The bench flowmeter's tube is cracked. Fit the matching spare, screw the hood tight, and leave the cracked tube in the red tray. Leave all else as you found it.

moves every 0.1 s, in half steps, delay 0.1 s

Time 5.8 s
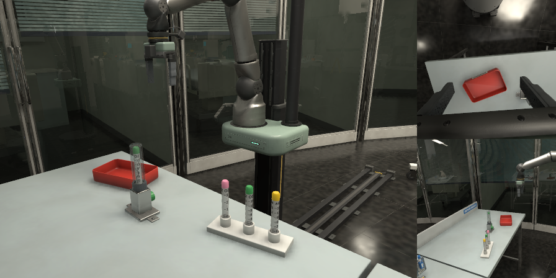C518 R457535506500600500571500429110e519458569

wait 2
R500502500e499492498
Re496484498
Re495476497
Re493472495
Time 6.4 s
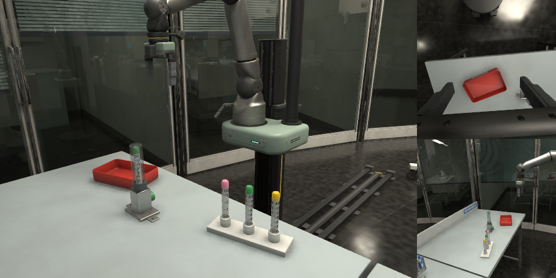C518 R457536506500600500571500429110e519457569

Re492468493
Re492466493
Re492464493
Re491466495
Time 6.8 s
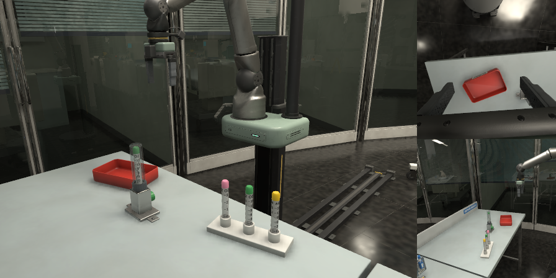C518 R457536506500600500571500429110e517450567

Re491470495
R500500500e492474493
R500498500e495480494
Re498488497
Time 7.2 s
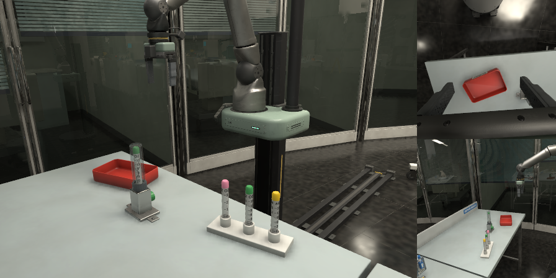C518 R457536506500600500571500429110e515443566

hold
hold
hold
hold
R498504468500510500460
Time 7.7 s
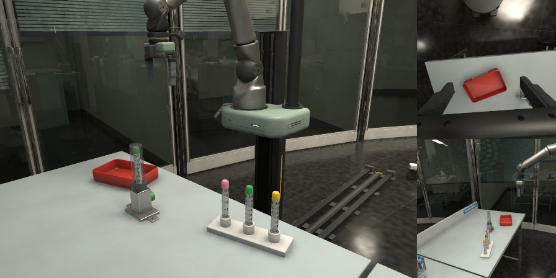C518 R456536506500600500571500429110e515441565

R495512435500522500460
R494518411500530500467
R492518399498536501500
R493520391500538503500
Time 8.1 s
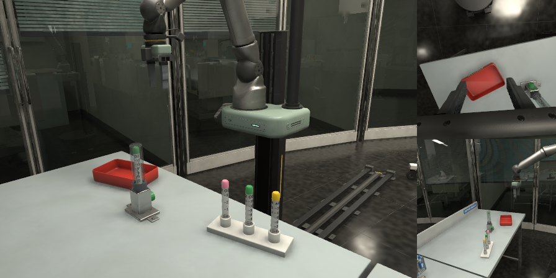C518 R456538494500600500560500420066e510445558

R493522391500538503500
R492520392498538501500
R492520392498538501500
R493520391498538501500
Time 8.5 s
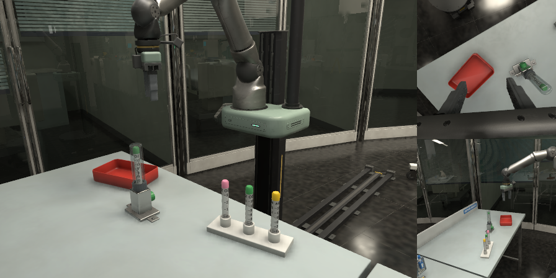C518 R454542470499600500534501406066e503455541

R493520391498538501500
R492520392498538501500
R492524395500538503500
R494534411498538501500
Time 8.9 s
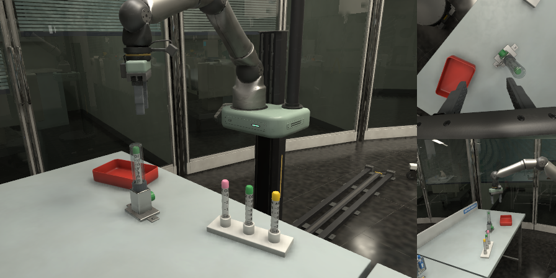C518 R452547446499600500504501400066e499472522

R494550431498538501500
R495570461497538500500
R499588483498538497500
R499586496499536498500
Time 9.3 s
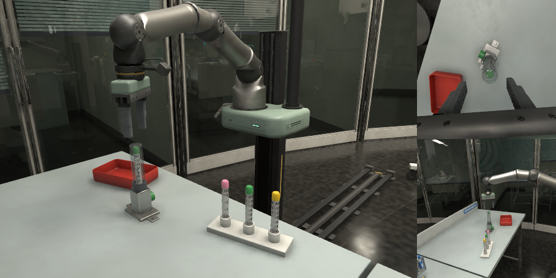C518 R451558430498600501475501403066e496492509

R499578498499534498500
R500554500497528500500
R498532501498524501500
R500514500500538500500
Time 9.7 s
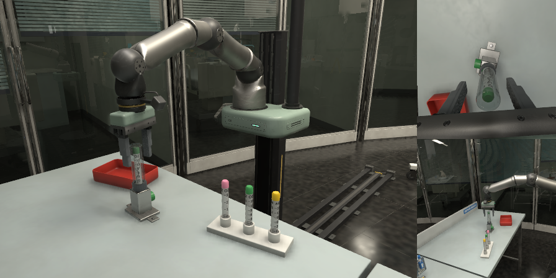C518 R451575430500600500451500413066e496497506

R500506500500558500500
R500500500500576500500
R500498500500588500500
R500500500500592500500
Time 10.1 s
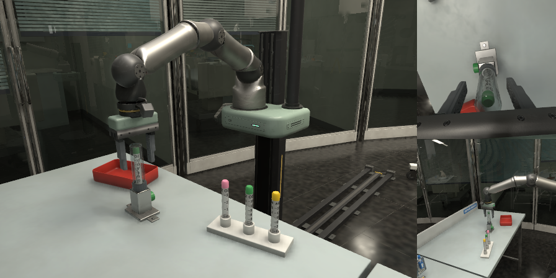C518 R451577430500600500419500441066e497498505

R500500500500594500500
R500500500500594500500
R500500500500590500500
R500500500501566502500
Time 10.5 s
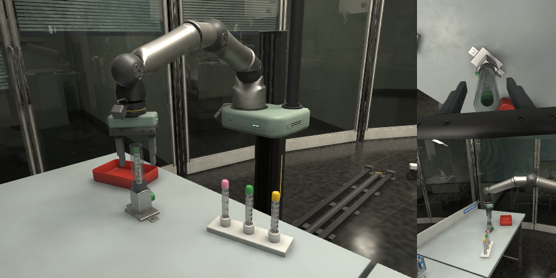C518 R451577430500600500400500508066e500499504

R500500500501544502500
R500500500500534500500
R498500501500530500500e525510486
R500500500500518500500e529512482
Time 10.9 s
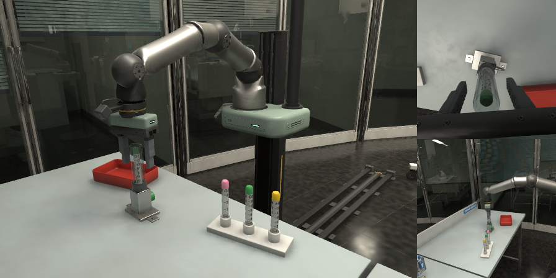C518 R451577430500600500412500547066e501499503

hold
hold
hold
R500500497
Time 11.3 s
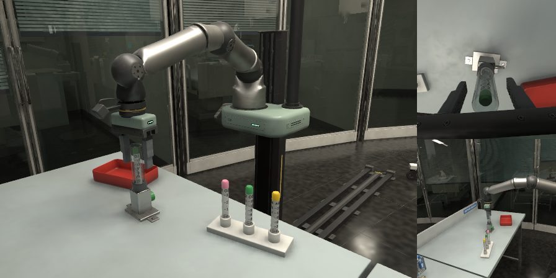C518 R451577430500600500416500554066e505501500

R499498496
R499500496
hold
hold
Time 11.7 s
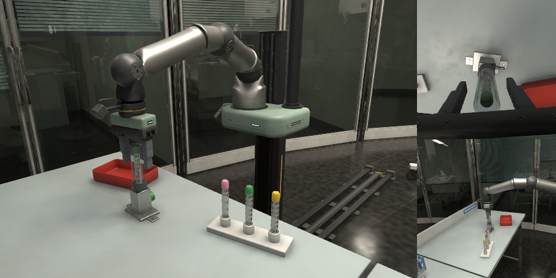C518 R451577429500600500416500554066e504502500

hold
R500500500500500500460
R500500500500500500460
R500500500500500500464
R500500500
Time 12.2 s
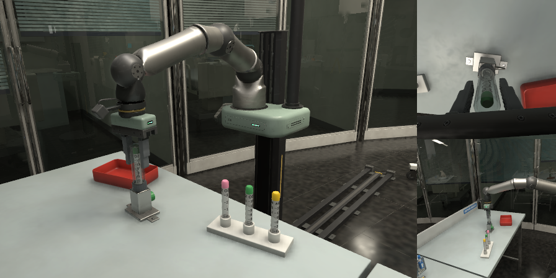C518 R451577429500600500416500554031e504502500

hold
hold
R500500500500484500500
R500500500500452500500
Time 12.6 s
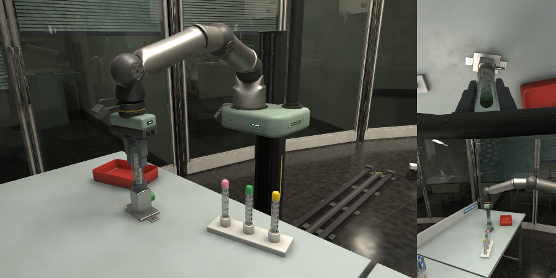C518 R451577429500600500415500553031e504502500

R500500500500422500500
R500500500500402500500
R500500500500394500500
R500500500499392498500
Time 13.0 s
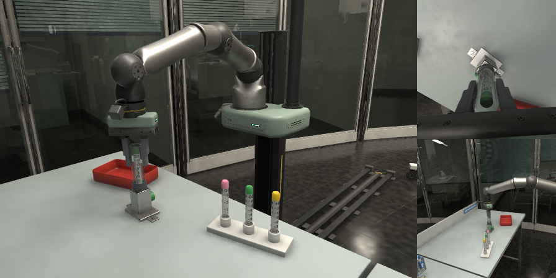C518 R451577429500600500400500494031e503501501

R500500500499392498500
R500500500500392500500
R500500500500392500500
R500500500499392498500
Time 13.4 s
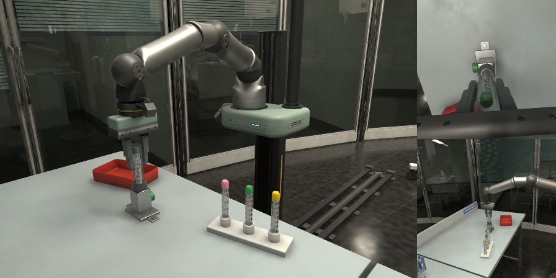C518 R451577429500600500437500422031e500499503

R500500500502392499500
R500500500502392499500
R500500500502392499500e492504503
R500498500502392499500
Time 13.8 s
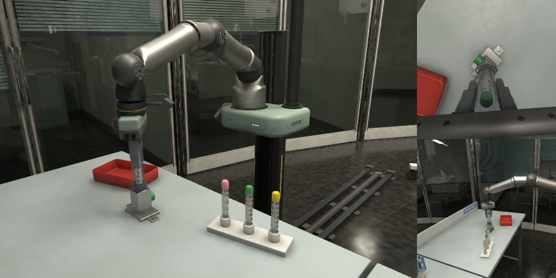C518 R451577429500600500515500401031e498499505

R500498500502392499500
R500498500502390499500
R500498500502390499500
R500498500502392499500
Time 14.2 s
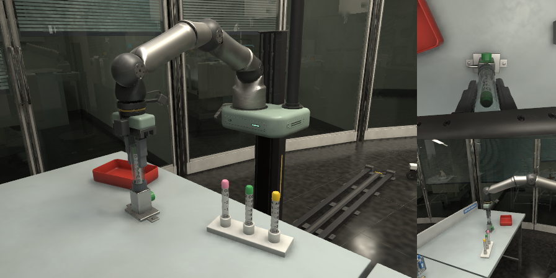C518 R451576429500600499584500445031e495498506

R500498500502392499500
R500498500500392500500
R500498500500392500500
R500498500501392502500
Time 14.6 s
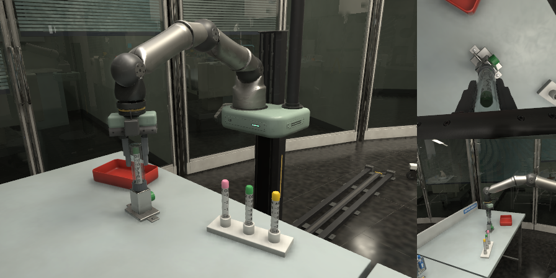C518 R451576429500600499597500525031e492498508

R500498500501392502500
R500496500500392500500
R500496500500392500500
R500496500500392500500
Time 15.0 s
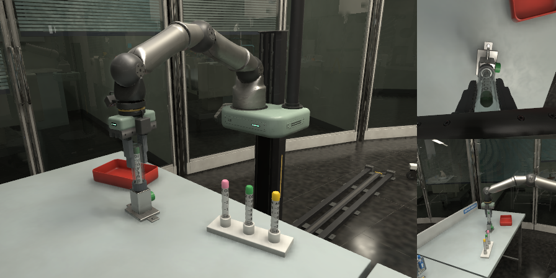C518 R451576429500600500547500588031e489499509

R500496500500392500500
R500496500500392500500
R500494500500392500500
R500494500500390500500
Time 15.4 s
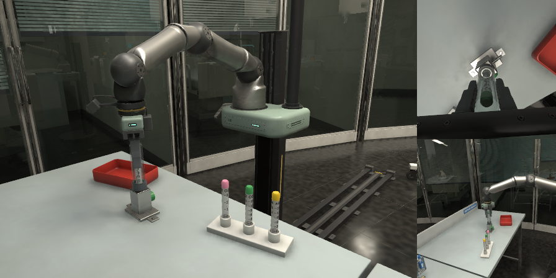C518 R451576429500600500467500594031e487500511

R500494500500400500500
R500494500500412500500
R500492500500438500500
R500492500500472500500e494502505
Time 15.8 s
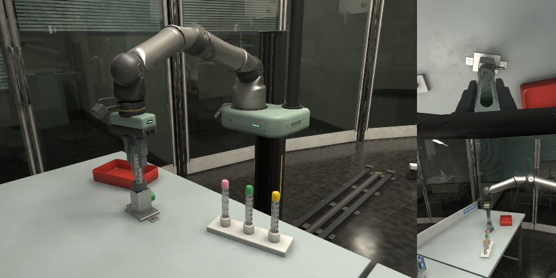C518 R451576429500600500413500549031e484501512

Re494502505
hold
hold
R500492500500502500511
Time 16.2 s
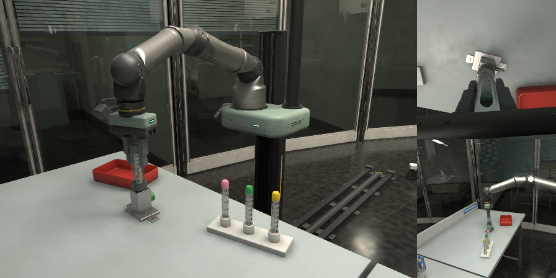C518 R451576429500600500410500543031e483502512

hold
R500494500500500500500
hold
R501504502500518500500
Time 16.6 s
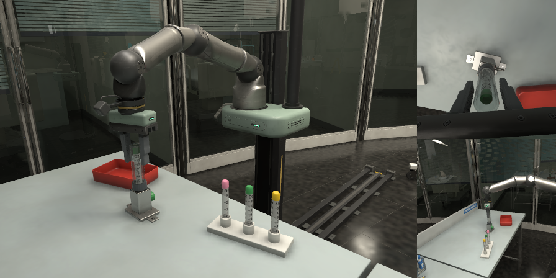C518 R450575429500600500410500544042e483502512

R501502502500548500500
R501502502500576500500
R502502499500596500500
R502500499500606500500
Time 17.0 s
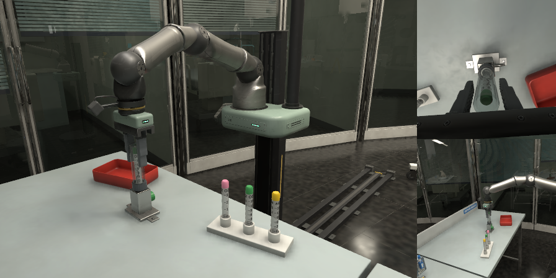C518 R451576429500600500437500578042e484501512

R500502500500608500500
R498502501500608500500
R500500500500608500500
R500500500500608500500
